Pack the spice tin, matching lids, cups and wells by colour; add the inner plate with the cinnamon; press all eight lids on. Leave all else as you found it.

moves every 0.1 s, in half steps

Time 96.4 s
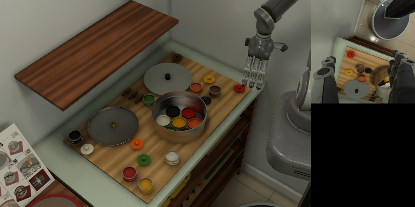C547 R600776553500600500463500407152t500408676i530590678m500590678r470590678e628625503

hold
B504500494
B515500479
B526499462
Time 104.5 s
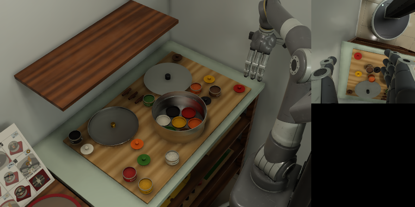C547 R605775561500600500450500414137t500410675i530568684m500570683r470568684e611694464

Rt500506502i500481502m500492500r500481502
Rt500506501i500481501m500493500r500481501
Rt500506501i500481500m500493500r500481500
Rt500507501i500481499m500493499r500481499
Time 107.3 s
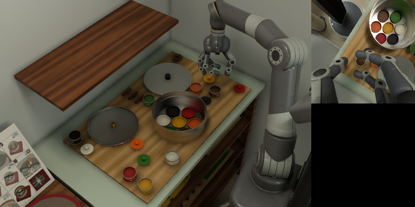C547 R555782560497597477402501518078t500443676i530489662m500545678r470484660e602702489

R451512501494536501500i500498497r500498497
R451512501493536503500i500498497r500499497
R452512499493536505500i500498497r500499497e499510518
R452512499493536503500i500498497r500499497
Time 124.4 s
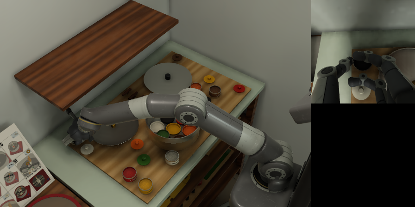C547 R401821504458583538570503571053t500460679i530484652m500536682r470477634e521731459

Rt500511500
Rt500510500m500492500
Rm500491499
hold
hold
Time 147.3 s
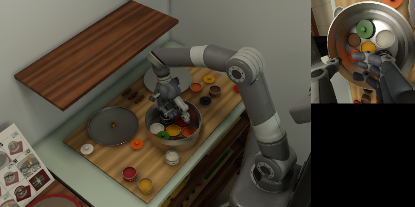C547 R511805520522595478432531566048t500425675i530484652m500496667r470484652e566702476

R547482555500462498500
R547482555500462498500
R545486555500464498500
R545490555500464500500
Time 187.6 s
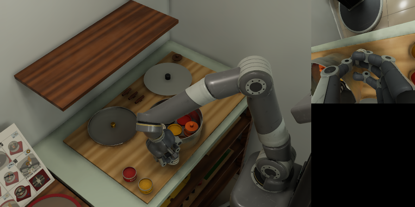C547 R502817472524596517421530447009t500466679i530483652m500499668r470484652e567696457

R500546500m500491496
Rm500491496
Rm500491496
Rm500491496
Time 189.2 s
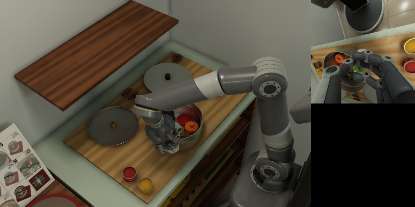C547 R503795472525595518422531446009t500470680i530483652m500502669r470484652e577693451

R493476521500480500500
R491486531500472500500
R490490539500466500500
R490494541500464500500
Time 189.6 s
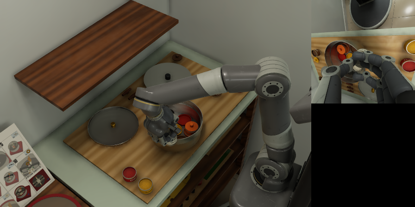C547 R501790479521595523435531430009t500470680i530483652m500502669r470484652e579693451

R492494543500462500500
R492496543502462500500
R492498543502464500500
R490500541500464500500
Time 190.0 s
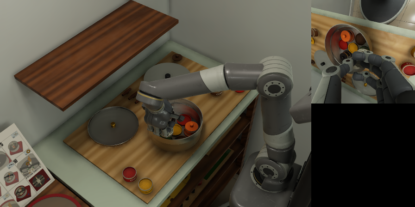C547 R498789489514595528458532415009t500470680i530483652m500502669r470484652e581693451

R490498541500464500500
R492498541502464500500
R492498541502464500500
R490498543500464500500
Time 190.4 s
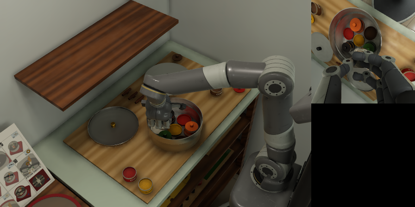C547 R496789498506595531484532407009t500470680i530483652m500502669r470484652e583692451

R490500543500464502500
R492500543500464502500
R492500541502464500500
R493502537502468500500
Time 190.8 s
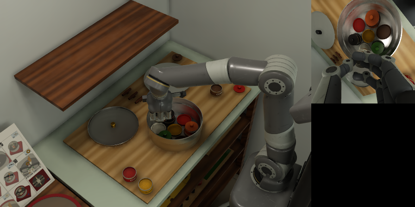C547 R494789508497595531511532406009t500470680i530483652m500502669r470484652e584692452

R493504533500472500500
R497506524500480502500
R498510512500490502500
R498508502
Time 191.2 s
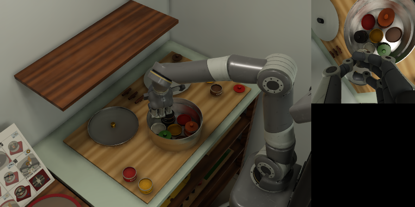C547 R493790513492595530525531408009t500470680i530483652m500502669r470484652e584692454

R498504500
R500502500
hold
hold
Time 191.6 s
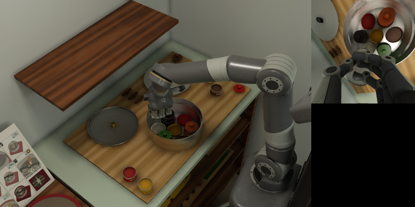C547 R492791513491595530525531408009t500470680i530483652m500502669r470484652e583692454

hold
R502512500
R502528498
R500548498
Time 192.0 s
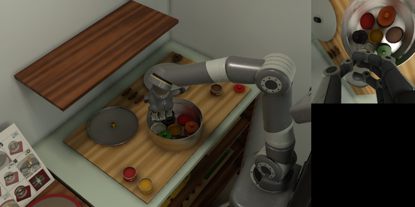C547 R493795513491595530525532408009t500470680i530483652m500502669r470484652e583693454

R500562500
R500568500
R500564500
R502550500
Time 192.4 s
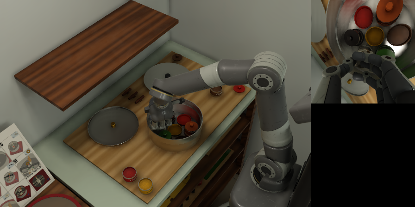C547 R492809513492595530525531408009t500470680i530483652m500502669r470484652e578694459

R502536500
R500526500
R500520500
R500510500
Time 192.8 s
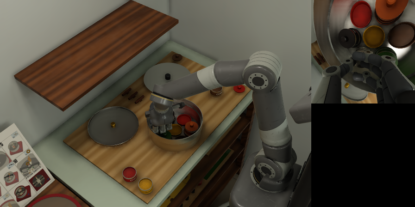C547 R492816513491595530525532408009t500469680i530483652m500502669r470484652e575695461

hold
hold
Rt500490499m500492498
Rt500479499m500490497
Rt500479499m500490498r500501500
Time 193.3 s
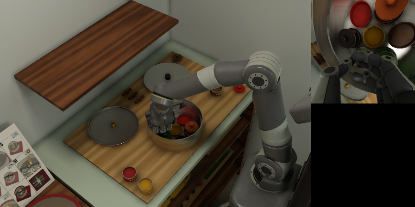C547 R493816513491595530525531408012t500462679i530483652m500497668r470484652e575695461

R500500500t500478498m500490497
Rt500479497m500494498r500501499
Rt500489498m500498498
R500502502t500496499m500504499r500501500
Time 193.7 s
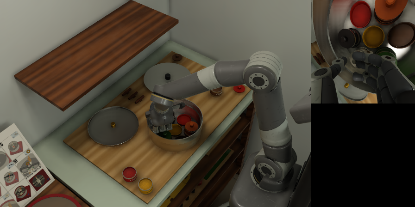C547 R493815513491595530525531408026t500441678i530483652m500490666r470484651e575695461

Rt500501500m500508500r500501501
Rt500502501m500508500r500501502
Rm500510502r500500502
Rm500508504r500499501
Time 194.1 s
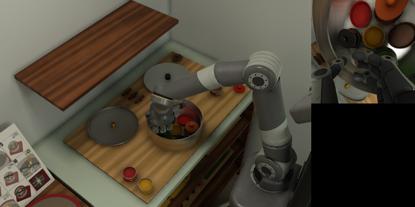C547 R493816513491595530525531408035t500441678i530483652m500499666r470485652e575695461

Rm500504504r500498499
R500498500m500497502r500499499
R501488496m500493499
R503476494m500492498
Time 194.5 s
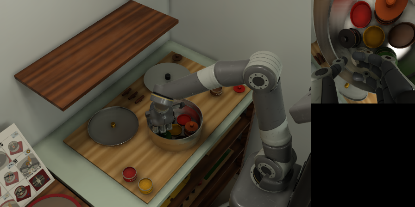C547 R493815513491595530525531408035t500442678i530483652m500500669r470483652e575695460

R503462496m500495498
R506456503m500498499
R528464518500506500500
R552474534500512500500
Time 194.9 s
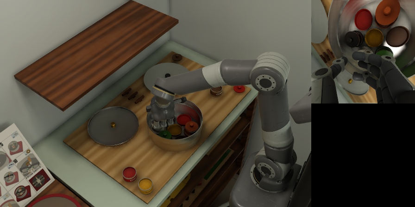C547 R495806514492595531523532408031t500442678i530483652m500496667r470483652e580693457

R572480547500516500500
R583482555500520498500
R589482557500522498500
R591486556500522500500
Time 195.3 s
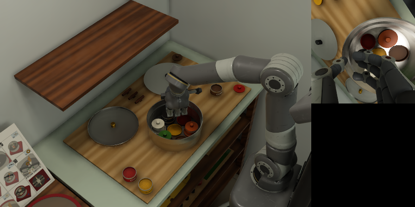C547 R513802526496595532510532406031t500442678i530483652m500496667r470483652e588692453

R591488558500522500500
R591492558500520498500
R589500557500520498500
R589506557500522498500
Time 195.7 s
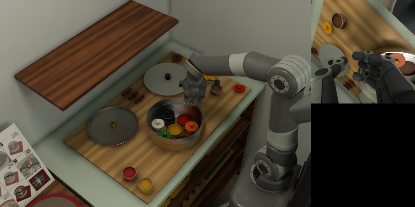C547 R534801538501595531495531405031t500442678i530483652m500496667r470483652e592691451

R589516557500522498500
R587524557500522500500
R587526557502522500500
R587530555502522498500
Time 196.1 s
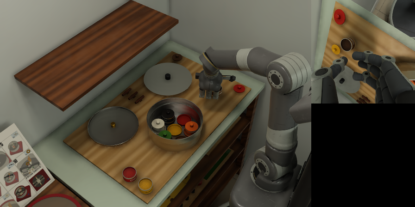C547 R553805551506595531479531407031t500442678i530483652m500496667r470483652e592692455

R587532553500520498500
R585532555500520500500
R585532555502522500500
R585534555502522498500e501512551
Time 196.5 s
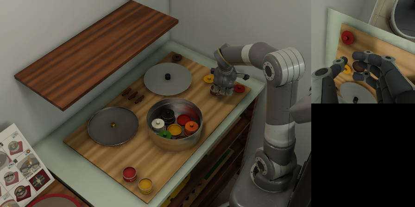C547 R573813563511595529464531412031t500442678i530483652m500496667r470483652e591693464

R579534552500520498500
R572534545500516500500
R546532529502510500500
R522532513502506498500
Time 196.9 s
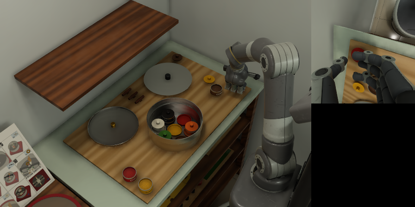C547 R587820572515595527454531417031t500442678i530483652m500496667r470483652e591696475

R505528505
R500522502
R500512498
R500506498
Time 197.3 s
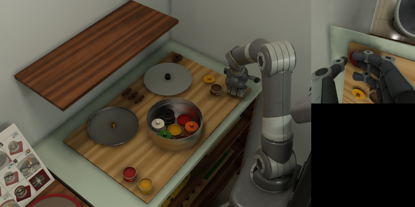C547 R589825574516595527453532418031t500442678i530483652m500496667r470483652e590698478

hold
R500500500
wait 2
Rt500520498
Rt500522500
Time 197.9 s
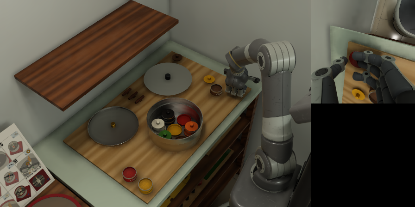C547 R589826574516595528453532418028t500444678i530483652m500496667r470483652e590698479

hold
Rt500516501
Rt500516500
Rt500516500
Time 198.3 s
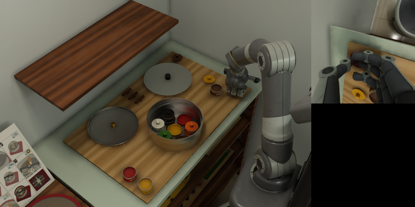C547 R589825574516595528453532418010t500464679i530483652m500497668r470483652e590698478

Rt500517498m500498498
Rt500516498m500495497
Rm500490495
Rm500489494
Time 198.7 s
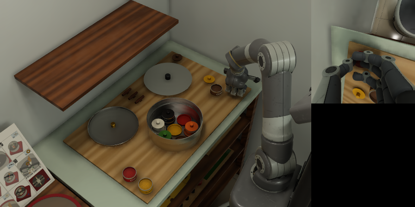C547 R589825574516595528453532418009t500469680i530483652m500502669r470483652e590697478

hold
hold
R499492496m500491496
R491474491
R471458474500504502500m500490495
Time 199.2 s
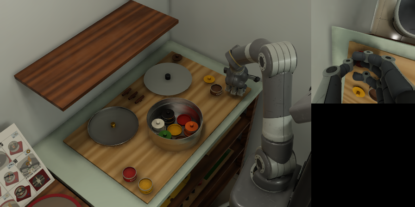C547 R588822573516595528453532418009t500470680i530483652m500502670r470483652e590697476

R452452455500508500500m500489494
R438454440500508500500m500488493
R429458433498510500500
R427462431498510500500
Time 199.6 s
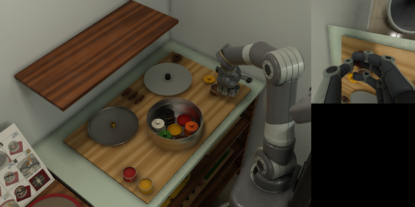C547 R575812560517595527448532421009t500470680i530483652m500502670r470483652e591693463

R427462433498510500500
R425464432498510500500
R425466431498510500500
R423468430498510500500
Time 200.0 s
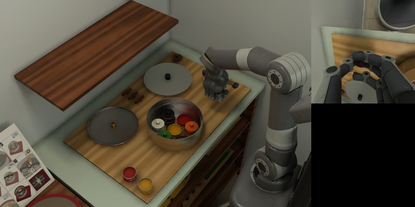C547 R559804545520595525442532425009t500470680i530483652m500502670r470483652e592692454

R423470430500510500500
R423474430498510500500
R421476430498510500500
R421480430498512502500
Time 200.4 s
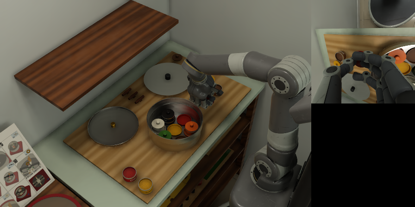C547 R542798529522595524436532430009t500470680i530483652m500502670r470483652e592691450

R422486428498512502500
R419490430500510500500
R419494430500510500500
R422498428498510500500
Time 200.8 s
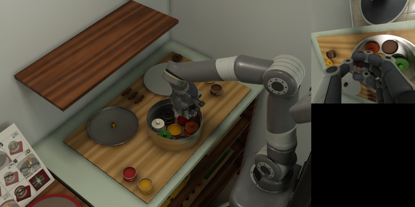C547 R527795515523595523431533435009t500470680i530483652m500502670r470483652e587692452

R422500428498510500500
R419502430498510502500
R419502430498510502500
R421502430500510500500
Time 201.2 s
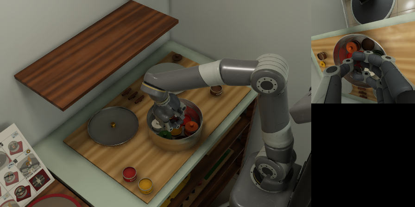C547 R509795499525595520426532441009t500470680i530483652m500502670r470483652e577694456

R421506430500510500500
R421508430500510502500
R421510430498510502500
R422514428498508502500
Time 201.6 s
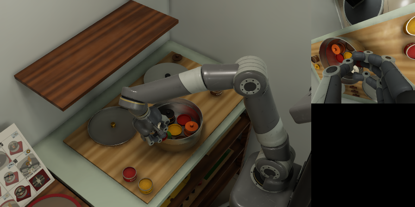C547 R489797481527595518421532448009t500470680i530483652m500502670r470483652e563699459

R423518430500508500500e432534512
R423520430500510500500
R423522432500510502500
R425526432500510502500
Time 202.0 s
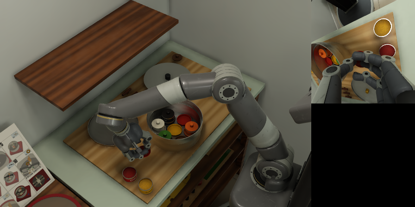C547 R474800467528595516418533453009t500470680i530483652m500502670r470483652e547707460

R431528435500510502500
R444530451500506502500
R464528469500504502500
R484524486
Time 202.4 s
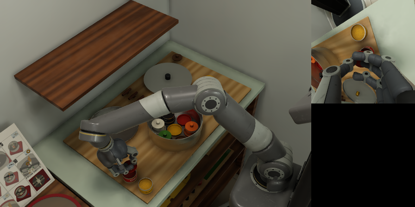C547 R459807454529595515415532459009t500470680i530483652m500502670r470483652e534717457

R496520497
R502514500
hold
R500500502
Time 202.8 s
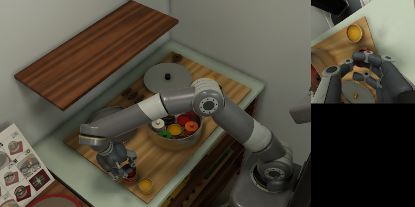C547 R459811453529595514415532459009t500470680i530483652m500502670r470483652e533718457

hold
hold
R500500500
R500502500m500491496
R500508502m500487493
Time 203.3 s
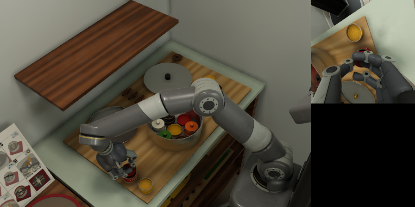C547 R459811454528595514415532459009t500470680i530483652m500502670r470483652e533718457

R499516504
R499522504m500486491
R500524502m500485491
R500524498498500502500
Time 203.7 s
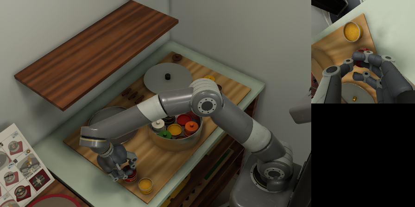C547 R459815454528595514415532459009t500470680i530483652m500502670r470483652e532719458

R500524498497500504500
R500526500497500506500
R500534500497500506500m500491497
R498544500495500507500m500489495
